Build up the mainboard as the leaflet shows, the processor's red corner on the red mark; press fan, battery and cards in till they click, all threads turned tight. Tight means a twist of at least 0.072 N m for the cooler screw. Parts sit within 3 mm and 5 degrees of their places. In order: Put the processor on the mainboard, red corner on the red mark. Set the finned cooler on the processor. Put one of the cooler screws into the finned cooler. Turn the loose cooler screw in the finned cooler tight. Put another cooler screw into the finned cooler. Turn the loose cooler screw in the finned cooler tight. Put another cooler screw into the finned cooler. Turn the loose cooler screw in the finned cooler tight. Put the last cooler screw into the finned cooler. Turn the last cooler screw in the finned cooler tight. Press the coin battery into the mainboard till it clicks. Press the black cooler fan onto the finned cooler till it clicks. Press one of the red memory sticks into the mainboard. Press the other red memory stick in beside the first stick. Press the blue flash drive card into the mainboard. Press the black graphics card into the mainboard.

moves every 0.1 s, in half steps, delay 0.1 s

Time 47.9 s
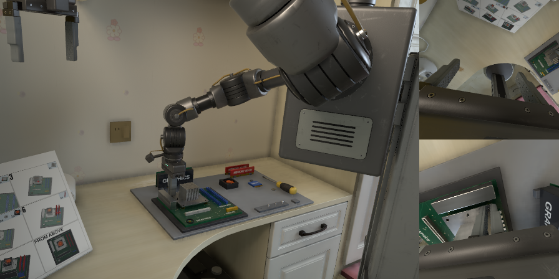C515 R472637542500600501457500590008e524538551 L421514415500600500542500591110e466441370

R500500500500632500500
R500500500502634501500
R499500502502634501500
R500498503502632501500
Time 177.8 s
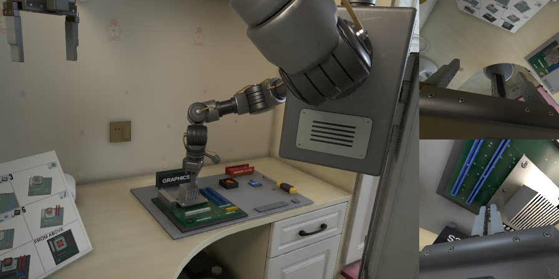C515 R491637554500600500470500404008e546547565 L422514415500600500542500591110e466441370

R499500502500634500500
R499500502500606500500
R500500500500558500500
hold
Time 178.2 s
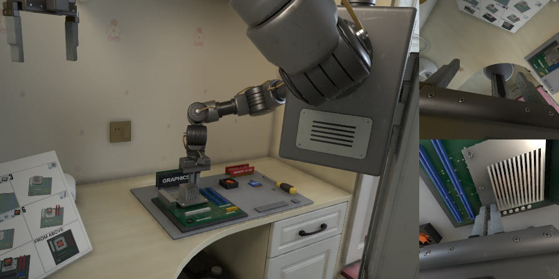C515 R491637554500600500409500460008e547549564 L422514415500600500542500591110e466441370

hold
hold
R500500500502500501506
hold
hold
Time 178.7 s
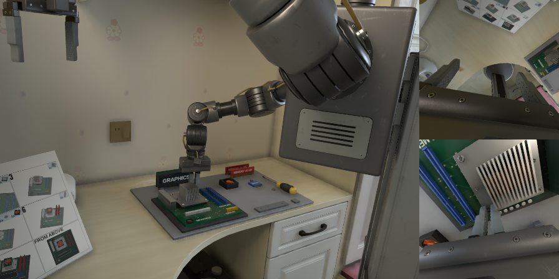C515 R491637554500600500406500467012e547550564 L421514415500600500542500591110e465441370

hold
R502500501500474500500
R502500501500428500500e492484507
R500502500500390500500
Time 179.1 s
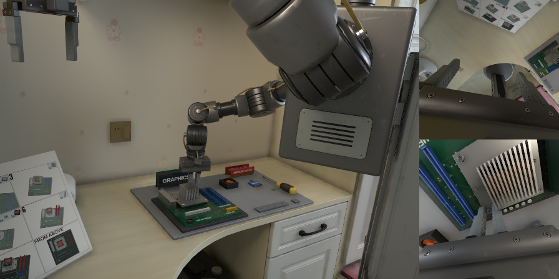C515 R491637554500600501407500463014e547550564 L421514415500600500542500591110e465441370

R500502500500376500500
R501502498501374498500
R502502501501374498500e487472508
R503502500500372500500
